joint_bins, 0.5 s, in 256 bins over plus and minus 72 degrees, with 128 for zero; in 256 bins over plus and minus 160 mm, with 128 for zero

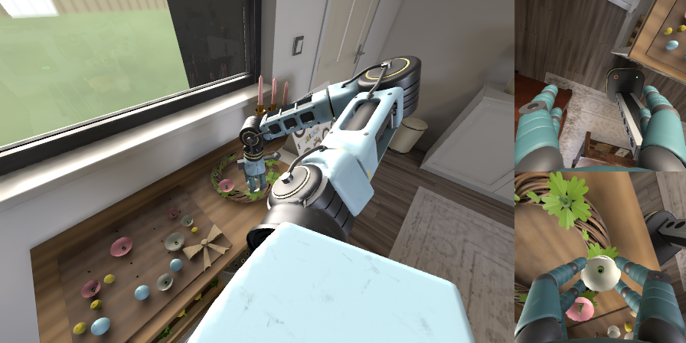R joints 48 121 -73 129 -87 62 61, 259 -463 88, 0 0 -100, -65 76 0, 36, tips 19 -25 131, 19 27 131, -19 27 131, -19 -28 131. L joints 119 81 -92 126 -70 108 -42, 345 306 283, 0 0 -100, 0 -100 0, 112, tips 19 66 131, 19 -66 131, -19 -66 131, -19 66 131. Torso joints 699. Base. Head -67 45. Camera 83 -75 582, 27 -65 -71, -92 -39 0

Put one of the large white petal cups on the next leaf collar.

125 125 124 126 123 123 130 46 128 128 128 128 128 128 128 128 128 128 128 128 128 128 128 128 128 128 128 255 128 128 128 128 128 128 128 128 128 128 128 128 128 128 128 128 128 128
